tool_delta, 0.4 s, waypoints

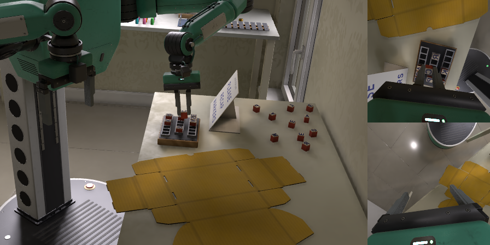R -224 480 946, 0 100 0, 59 0 81, 110. L 38 667 1345, 12 98 -17, -99 12 2, 19. Base. Camera 754, 3 47 88, 100 -6 0

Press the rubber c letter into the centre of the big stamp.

R500500500500500500500 L493511505500500505481 B500500500
